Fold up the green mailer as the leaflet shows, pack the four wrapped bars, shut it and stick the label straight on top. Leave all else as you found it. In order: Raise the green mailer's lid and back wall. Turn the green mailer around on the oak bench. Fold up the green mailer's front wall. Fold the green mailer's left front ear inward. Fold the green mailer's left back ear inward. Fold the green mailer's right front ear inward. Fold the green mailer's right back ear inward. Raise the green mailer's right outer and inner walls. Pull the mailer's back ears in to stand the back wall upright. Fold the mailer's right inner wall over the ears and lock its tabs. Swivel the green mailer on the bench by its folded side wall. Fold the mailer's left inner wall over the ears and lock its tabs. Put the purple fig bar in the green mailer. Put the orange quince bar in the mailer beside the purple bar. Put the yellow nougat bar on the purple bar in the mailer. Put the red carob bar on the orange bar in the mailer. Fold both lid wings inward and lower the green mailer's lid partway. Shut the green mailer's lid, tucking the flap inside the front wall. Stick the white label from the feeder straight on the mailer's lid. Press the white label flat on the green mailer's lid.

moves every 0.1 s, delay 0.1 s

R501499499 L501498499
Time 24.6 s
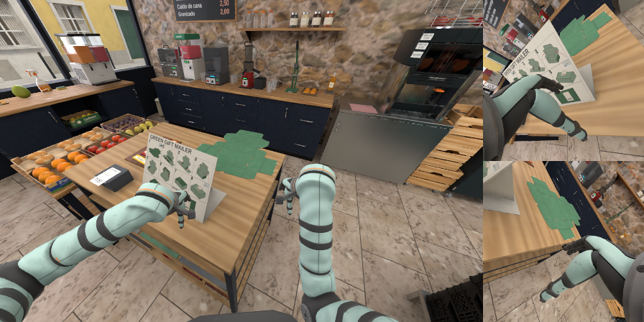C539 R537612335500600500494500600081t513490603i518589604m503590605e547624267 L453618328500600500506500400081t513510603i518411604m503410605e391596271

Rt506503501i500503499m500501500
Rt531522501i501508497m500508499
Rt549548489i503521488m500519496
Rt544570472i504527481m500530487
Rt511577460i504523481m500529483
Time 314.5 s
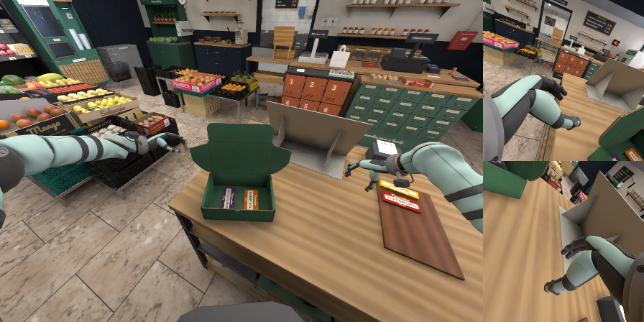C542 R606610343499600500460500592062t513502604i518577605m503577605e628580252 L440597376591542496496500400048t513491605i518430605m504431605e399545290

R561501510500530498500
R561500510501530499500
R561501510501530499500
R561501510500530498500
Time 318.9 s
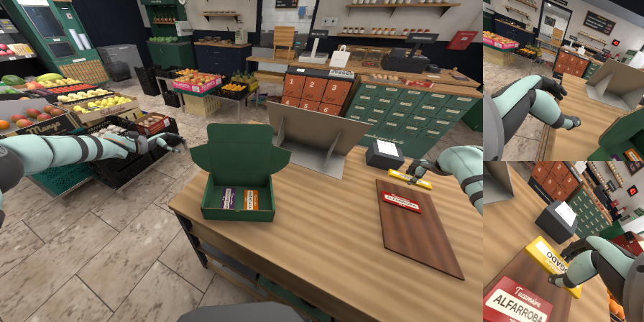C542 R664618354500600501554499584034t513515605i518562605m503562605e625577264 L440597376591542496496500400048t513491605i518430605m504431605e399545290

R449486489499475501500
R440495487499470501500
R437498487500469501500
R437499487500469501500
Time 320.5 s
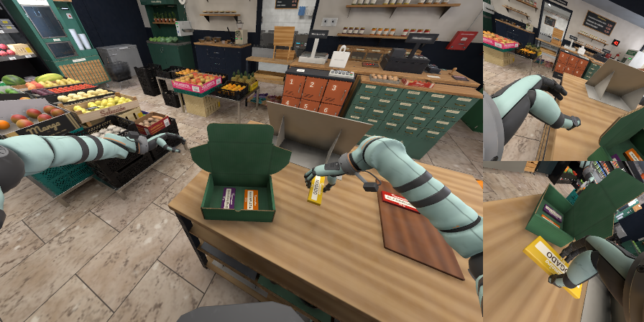C542 R561609335501600500408501540034t513515605i518562605m503562605e619586268 L440597376591542496496500400048t513491605i518430605m504431605e399545290

R436497503500490501500e464508537
R436497505500492501500e459507537
R435498506500492501500e455506535
R435498507500493501500e452503532
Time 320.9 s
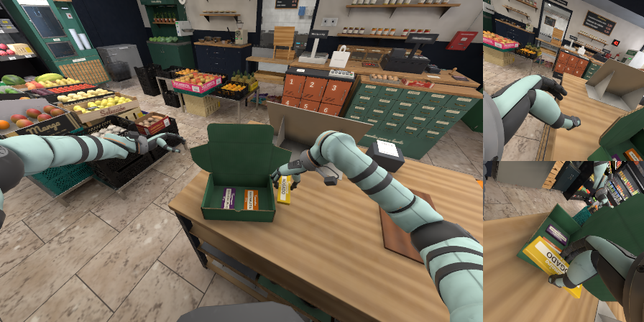C542 R533609336501600500403501523034t512515605i518562605m503562605e604589284 L440597376591542496496500400048t513491605i518430605m504431605e399545290

R436498506501493501500e449501528
R436498506501493501500e447499525
R436498506501493501500e444497522
R445506504501494501500
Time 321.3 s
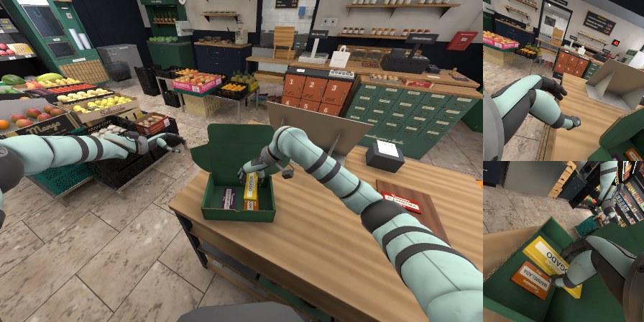C542 R505609339501600499401501512034t512515605i518562605m503562605e582589297 L440597376591542496496500400048t513491605i518430605m504431605e399545290

R462521502501495501500
R479523501
R493512500
R499502498
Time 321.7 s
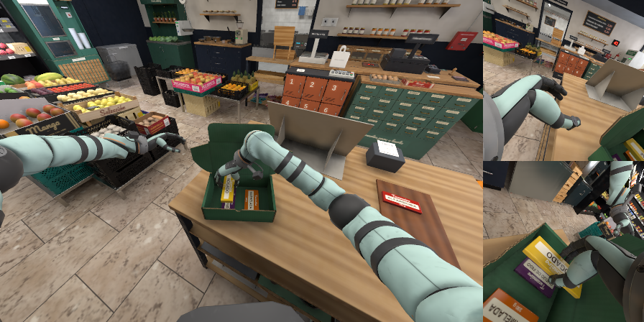C542 R488616341500600499400500504034t512515605i518562605m503562605e567591299 L440597376591542496496500400048t513491605i518430605m504431605e400545290

hold
hold
hold
R501498499
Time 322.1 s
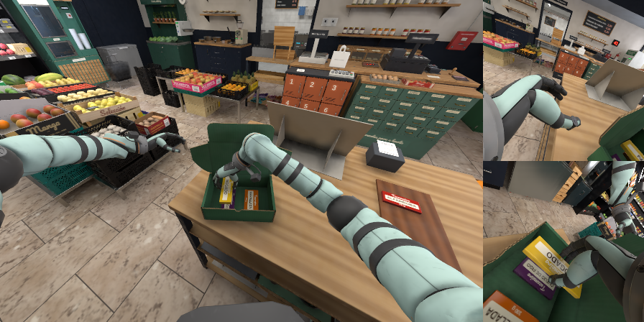C542 R487617341500600500400500504034t512515605i518562605m503562605e566592299 L440597376591542496496500400048t513491605i518430605m504431605e399545290

R502498500
hold
R502498499
hold
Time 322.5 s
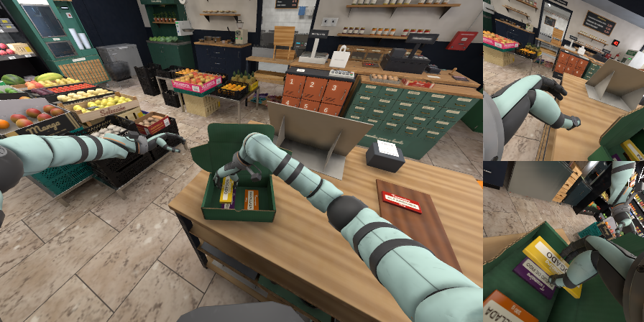C542 R487617341500600500400500505034t512515605i518562605m503562605e566591299 L440597376591542496496500400048t513491605i518430605m504431605e399545290

hold
R501514499
R501529499
R501531499
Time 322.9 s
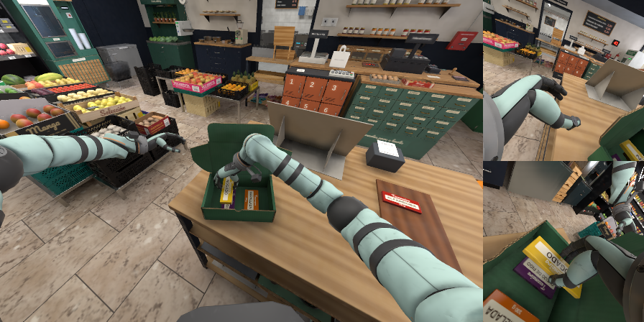C542 R488620341500600500400500504034t512515605i518562605m503562605e566593298 L440597376591542496496500400048t513491605i518430605m504431605e399545290

R501527498
R501520498
R501512499
R501505499
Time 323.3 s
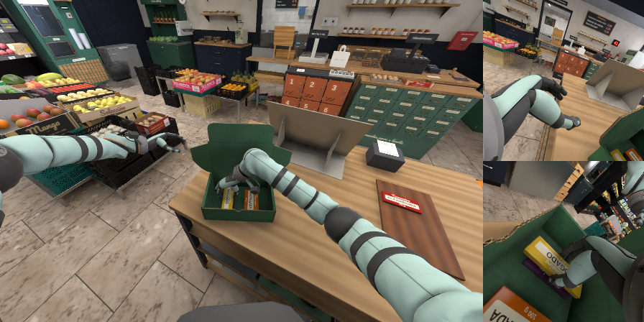C542 R488632341500600500400500504034t512515605i518562605m503562605e565598295 L440597376591542496496500400048t513491605i518430605m504431605e399545290

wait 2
Rt502520495i499487497m501493498
Rt501507499i499496499m500498499
Rt500499500i500501500m500501500
Rt500499500i500502500
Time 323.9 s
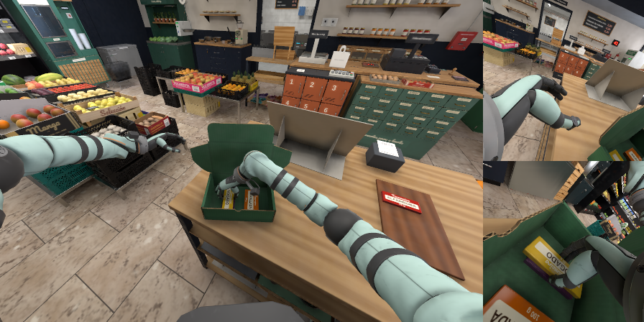C542 R488634341500600500400500505036t512514605i518562605m503563605e565599295 L440597376591542496496500400048t513491605i518430605m504431605e399545290

Rt500499500i501502500m500502500
Rt500498500i500502500m500503500
Rt500495500i500505500m500507501
Rt500489499i500510500m500514500
Ri500510500m500517500
Rt500494500m500508500
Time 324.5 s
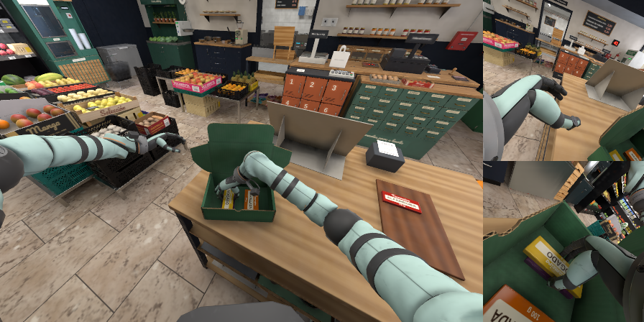C542 R488634341500600500400500505048t512508605i518568605m503569605e565599294 L440597376591542496496500400048t513491605i518430605m504431605e399545290

Rm500501500
Ri499501500
R501496499t501501500m500498500
R501482499
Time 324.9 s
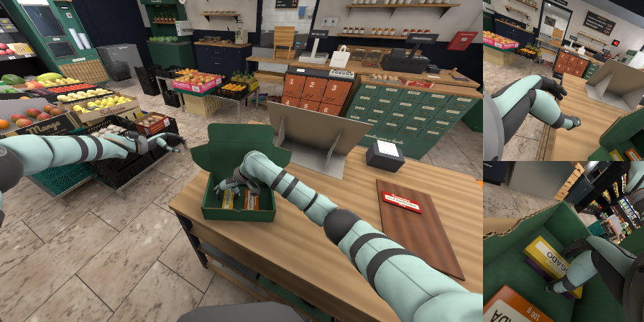C542 R488634341500600500400500505061t512502605i518575605m503577605e565599294 L440597376591542496496500400048t513491605i518430605m504431605e399545290

R501466499
R503454499
R507449498
R524462496500502500500e519487505
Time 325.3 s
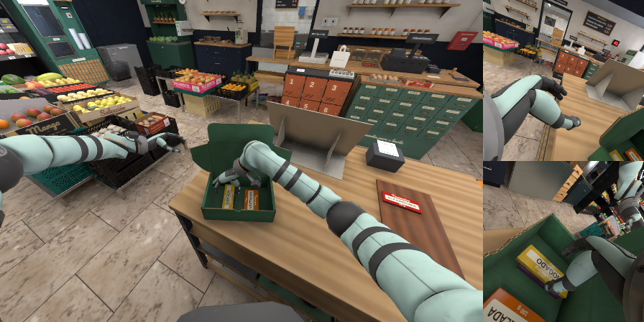C542 R488624341500600500400500505060t513503604i517575605m503576605e567593298 L440597376591542496496500400048t513491605i518430605m504431605e399545290

R542479494500505500500
R554490493499506500500
R559496493499506500500
R561498492499507500500
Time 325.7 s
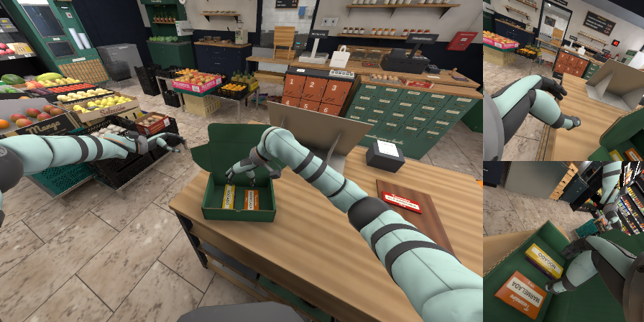C542 R504610339500600501401500511060t513503604i517575605m503576605e582590297 L440597376591542496496500400048t513491605i518430605m504431605e399545290

R561498492499507500500e544500474
R561498492499507499500e541499472
R561499492499507499500
R560499492499507500500
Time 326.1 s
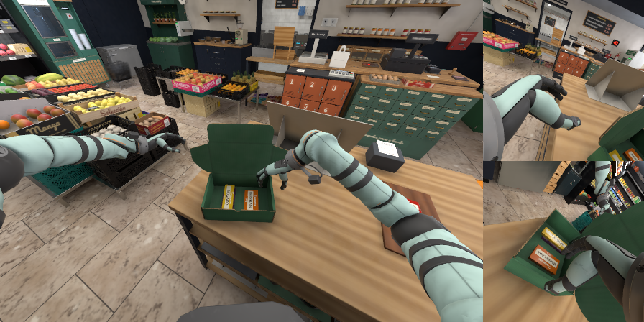C542 R530609336500600501402499521060t513503604i517575605m503576605e602590285 L440597376591542496496500400048t513491605i518430605m504431605e399545290

R560498493499507500500
R561499495499512499500e529493466
R561500497500518499500
R560501500500524499500
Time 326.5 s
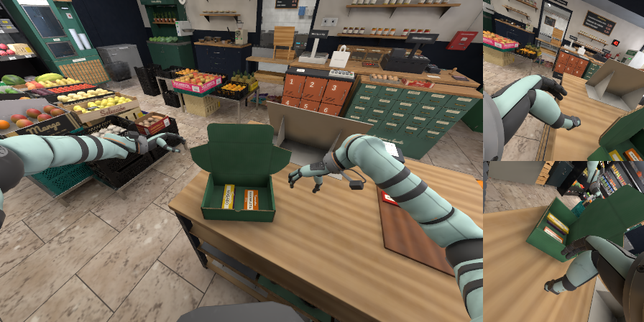C542 R556609334499600500406499535060t513503604i517575605m503576605e617587270 L440597376591542496496500400048t513491605i518430605m504431605e399545290

R560501502500528499500
R561501502500530499500e516493468
R561501502500531500500e512495471
R560502503500531500500e510494475
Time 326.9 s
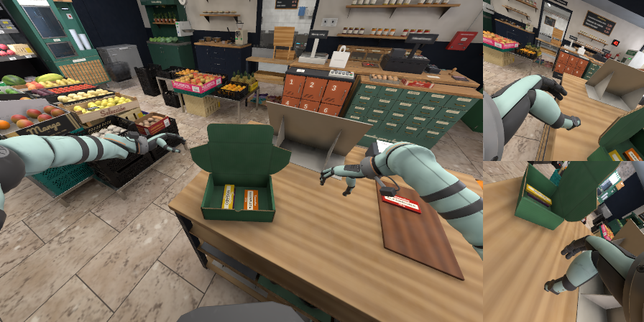C542 R579609335499600500423499564060t513503604i517575605m503576605e626583255 L440597376591542496496500400048t513491605i518430605m504431605e399545290

R561502503500530499500e508492480
R561501502500530499500e506493483
R561500502500531499500e504495488
R560501502500531499500e503495493
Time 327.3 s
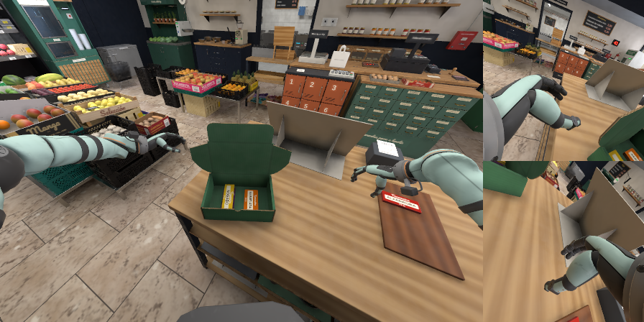C542 R609610337499600500465499594060t513503604i517575605m503576605e630580245 L440597376591542496496500400048t513491605i518430605m504431605e399545290

R560501502500531499500e502495497
R561501502500531498500
R560502502500531498500
R555504502500530499500
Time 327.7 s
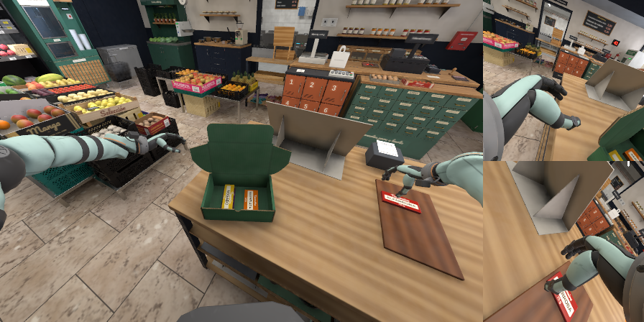C542 R635611339499600500511500599060t513503604i517575605m503576605e631578243 L440597376591542496496500400048t513491605i518430605m504431605e399545291

R548509501500527499500
R532522500500517498500
R516532499
R506523498
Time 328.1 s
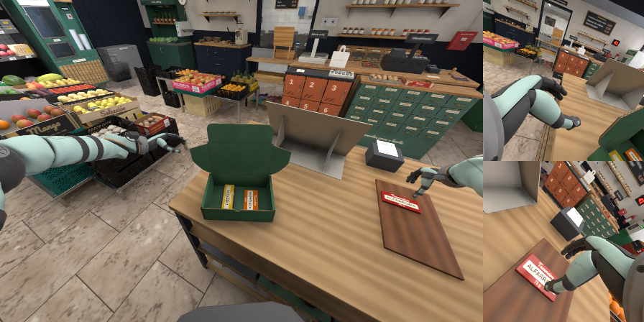C542 R654615340498600500544501590060t513503604i517575605m503576605e630578246 L440597376591542496496500400048t513491605i518430605m504431605e399545290

hold
R500500498
hold
R499501499t500498500i500502500m500502500
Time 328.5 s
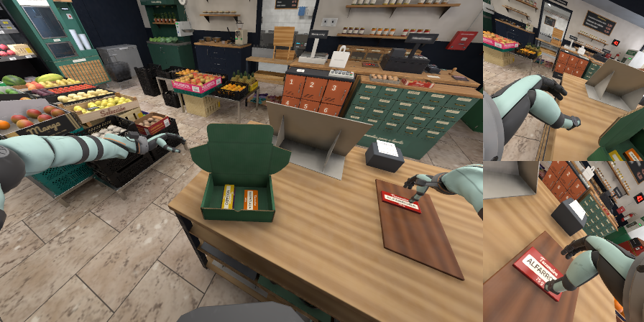C542 R657623340500600500546500589060t513503604i517575605m503576605e629581247 L440597376591542496496500400048t513491605i518430605m504431605e399545290

R499513498
R499525497
R499526497
R499519498
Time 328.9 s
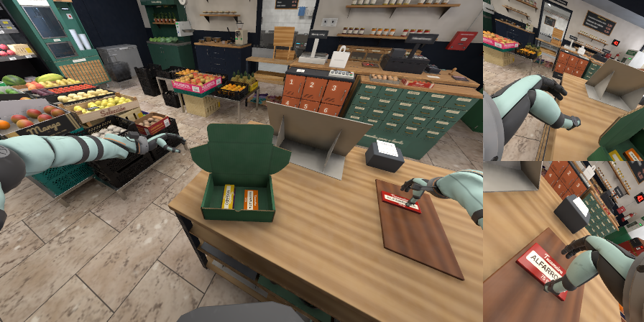C542 R657629339500600500546500589063t513502604i517577605m503578605e628584247 L440597376591542496496500400048t513491605i518430605m504431605e399545290

R499509499
R499502499
hold
hold
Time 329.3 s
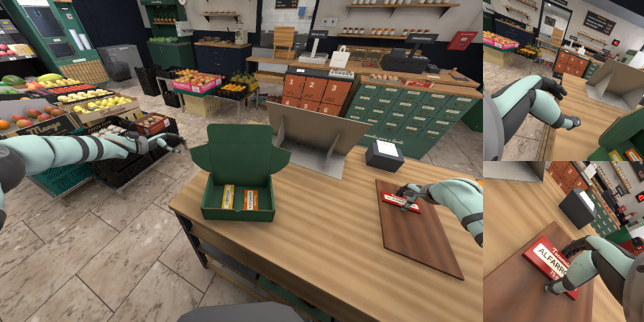C542 R657635339500600500546500589064t513501604i517577605m503578605e627587247 L440597376591542496496500400048t513491605i518430605m504431605e399545290

hold
hold
R498497499
hold
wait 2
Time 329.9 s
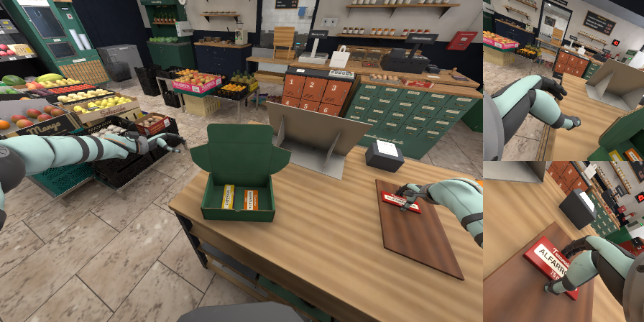C542 R656635339500600500546500589064t513501604i517577605m503578605e627587247 L440597376591542496496500400048t513491605i518430605m504431605e399545290

Rt500505500i500495500m500495500
hold
Rt500505500i500495500m500495500
Rt500505500i500495500m500495500
Rt500505500i500495500m500495500
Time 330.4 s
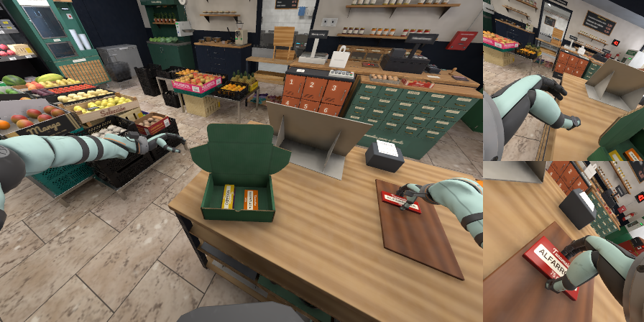C542 R656635339500600500546500589053t513506604i517572605m503573605e627587247 L440597376591542496496500400048t513491605i518430605m504431605e399545290

Rt499500500i501500500m500495500
Rt500506500i500497500m500499500
Rt501516499i500491500m500497500
Rt502526497i499485499m500494499
Rt502526496i499484498m500492499
R499491499t501526495i500483497m500490498
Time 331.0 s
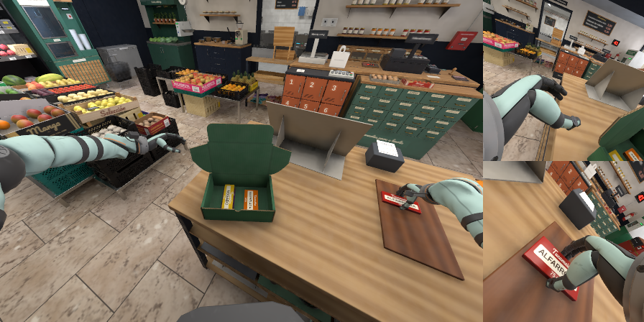C542 R656635339500600500546500589050t513508605i518571606m503571605e627587247 L440597376591542496496500400048t513491605i518430605m504431605e399545290

R499479499
R499464498
R499451498
R492450498500497500500
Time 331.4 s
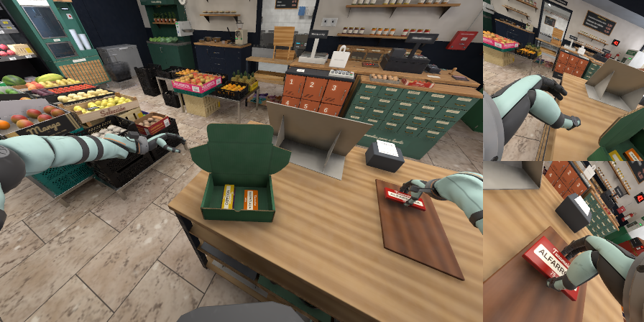C542 R656627339500600500546500589049t513509605i518570605m503571605e629583246 L440597376591542496496500400048t513491605i518430605m504431605e399545290

R481458498500492500500e505486497
R467472498500484500500e503493495
R452486497500476501500e502498494
R441494496500470501500e500504495
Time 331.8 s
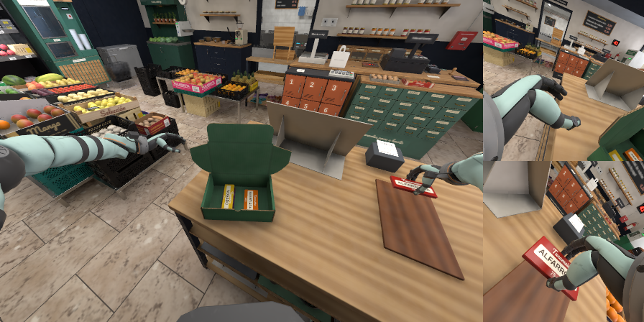C542 R648610339501600500535499594049t513508605i518570605m503571605e632576244 L440597376591542496496500400048t513491605i518430605m504431605e399545290

R438498495500468501500e498507499
R437498495499468501500e497507504
R437498495499469501500e496508509
R437499496500469501500
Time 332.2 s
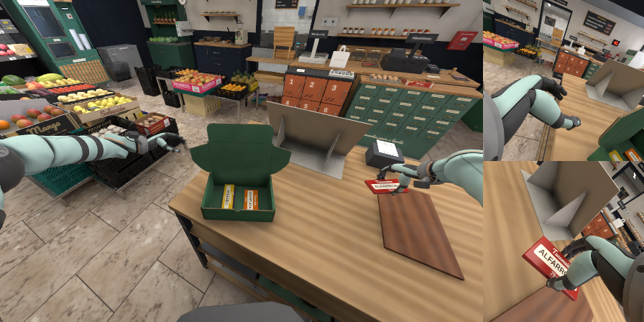C542 R622609337501600500489500599049t513508605i518570605m503571605e631578242 L440597376591542496496500400048t513491605i518430605m504431605e399545290

R437499496500468501500
R437498496500468501500
R437498496500468501500e489510527
R437498495500468501500t503526495i499483498e485513531
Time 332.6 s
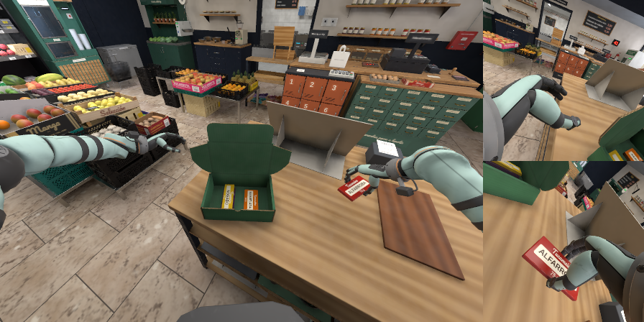C542 R595609335501600500445501583049t513508605i518570605m503571605e629580249 L440597376591542496496500400048t513491605i518430605m504431605e399545290

R437498496500469501500
R436498497500469501500
R437498498500470501500
R437498501500475501500e469511543
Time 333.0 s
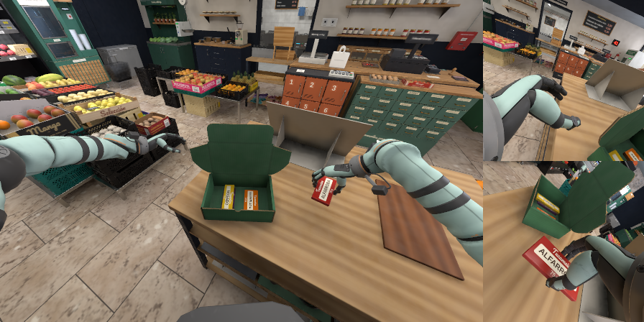C542 R571609334501600500416501554049t514509605i518570605m503571605e622584263 L440597376591542496496500400048t513491605i518430605m504431605e399545290

R437498504500483501500e465512541
R437498506500488501500e462509539
R438498507500489501500e459506537
R438498508500490501500e455504535
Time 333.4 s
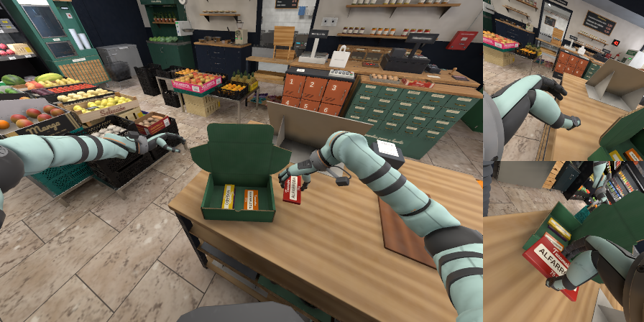C542 R544609335501600500403501524049t514509605i518570605m503571605e608588281 L440597376591542496496500400048t513491605i518430605m504431605e399545290

R438498508501490501500e452502532
R447506506501491501500t500525496m501491499e456506523
R464521504501494501500
R480523502501497501500
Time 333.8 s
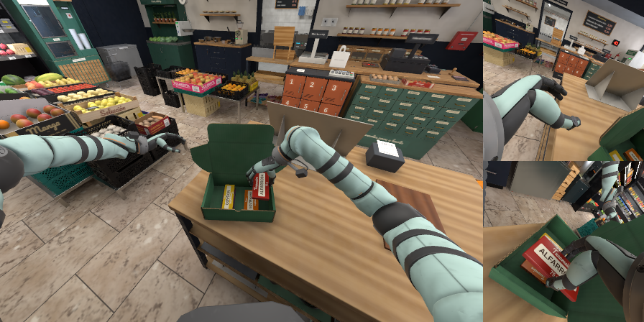C542 R515610339500600499400501507049t514509605i518570605m503571605e589589294 L440597376591542496496500400048t513491605i518430605m504431605e399545290

R493511499
hold
hold
hold
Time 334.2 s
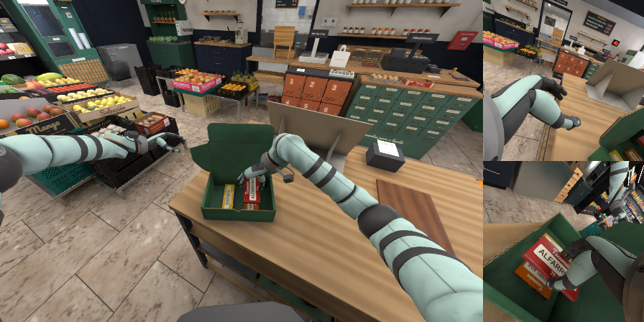C543 R510616340500600499400500504049t513508605i518570605m504570605e584593294 L440597376591542496496500400048t513491605i518430605m504431605e399545290

hold
hold
R501499500
R502499500
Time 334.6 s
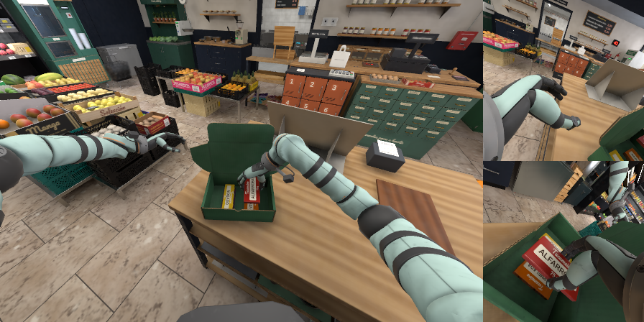C542 R510617340500600500400500504049t513508605i518570605m504570605e584593294 L440597376591542496496500400048t513491605i518430605m504431605e399545290

hold
hold
hold
R500514499t502526495i499484498
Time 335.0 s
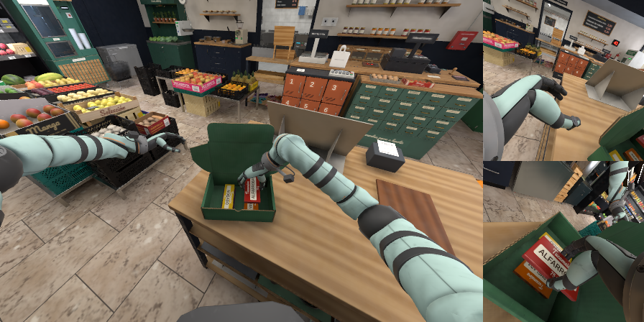C542 R510617340500600500400500504049t513508605i518570605m504570605e584593294 L440597376591542496496500400048t513491605i518430605m504431605e399545290

R500529499
R501531498
R501526498
R501519499
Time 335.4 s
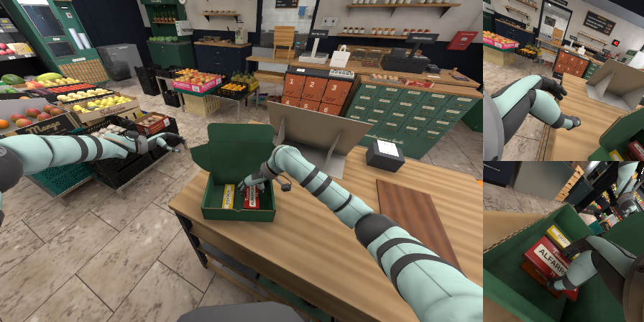C542 R510628340500600500400500504049t513508605i517570605m504571605e583598291 L440597376591542496496500400048t513491605i518430605m504431605e399545290

R500512499
hold
R501500498
hold
